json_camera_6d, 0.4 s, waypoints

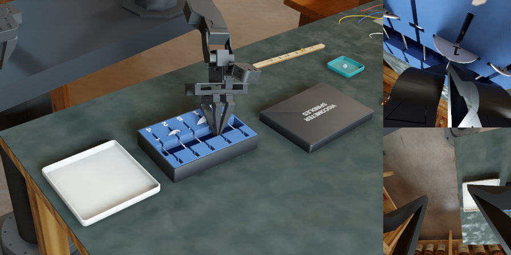R -371 -103 976, -8 81 58, 73 -34 59, 66. L 56 7 1177, 2 100 6, 78 -6 63, 2. Camera 744, 3 -80 -60
{"right": {"position": [-0.371, -0.103, 0.976], "rotation": [-0.679, -0.471, 0.564, 0.729, -0.345, 0.591], "gripper": 0.066}, "left": {"position": [0.056, 0.007, 1.177], "rotation": [-0.631, -0.031, 0.775, 0.775, -0.056, 0.629], "gripper": 0.002}}

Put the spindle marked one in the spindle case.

{"right": {"position": [-0.371, -0.103, 0.976], "rotation": [-0.679, -0.470, 0.564, 0.730, -0.346, 0.590], "gripper": 0.066}, "left": {"position": [0.056, 0.009, 1.178], "rotation": [-0.633, -0.030, 0.774, 0.774, -0.056, 0.631], "gripper": 0.014}}
